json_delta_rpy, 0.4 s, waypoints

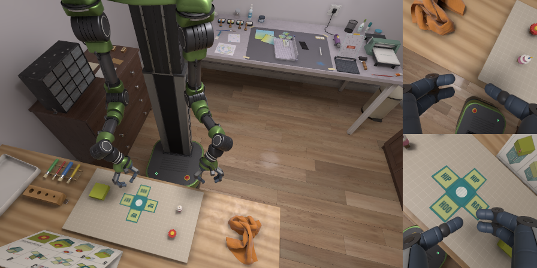R 522 -65 913, 50 17 -85, 65 -72 24, 20, tips 0 -19 130, 12 18 130, -12 18 131. L 457 343 930, 40 13 -91, 31 -95 0, 45, tips 0 32 130, 12 -31 130, -12 -31 130. Base. Camera 900 367 1940, -59 -9 -81, -15 99 0

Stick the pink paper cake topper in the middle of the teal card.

{"right": {"position": {"x": -0.3, "y": -1.9, "z": -0.2}, "rotation": {"roll": 0.1, "pitch": 0.0, "yaw": 0.0}, "thumb": {"thumb_x": 0.0, "thumb_y": 0.4, "thumb_z": -0.1}, "index": {"index_x": 0.0, "index_y": -0.6, "index_z": -0.6}, "middle": {"middle_x": 0.0, "middle_y": 0.0, "middle_z": -0.1}}, "left": {"position": {"x": -0.2, "y": -2.0, "z": 0.7}, "thumb": {"thumb_x": 0.0, "thumb_y": 0.2, "thumb_z": 0.1}, "index": {"index_x": 0.0, "index_y": -0.1, "index_z": -0.4}, "middle": {"middle_x": 0.0, "middle_y": -0.1, "middle_z": -0.4}}, "base": {"forward": 54.4, "left": -77.7, "turn_left": -3.2}}
